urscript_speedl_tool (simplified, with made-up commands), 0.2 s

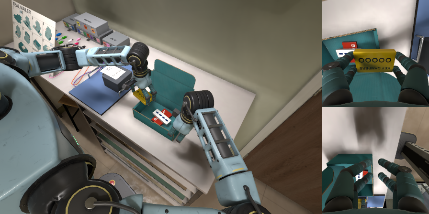R 87 595 329, -14 99 10, -57 0 -82, 12, tips 19 -14 131, 19 14 131, -19 14 131, -19 -14 131. L -60 597 527, 4 100 4, -70 -1 72, 83, tips 19 48 131, 19 -51 131, -19 -51 131, -19 49 131. Base. Camera 1591, 3 80 61, 100 -3 0

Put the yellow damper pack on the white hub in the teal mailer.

right: speedl(in_tool([0.002, 0.000, 0.000, 0.00, 0.00, 0.00]), a=5)
right: rq_move(228)
right: set_thumb([0.000, 0.000, 0.000])
right: set_index([0.000, 0.000, 0.000])
right: set_middle([0.000, 0.000, 0.000])
right: set_ring([0.000, 0.000, 0.000])
left: speedl(in_tool([-0.037, -0.212, 0.052, 0.00, 0.00, 0.00]), a=5)
left: rq_move(100)
left: set_thumb([0.000, 0.000, 0.000])
left: set_index([0.000, 0.000, 0.000])
left: set_middle([0.000, 0.000, 0.000])
left: set_ring([0.000, 0.000, 0.000])
set_base([0.000, 0.000, 0.00])
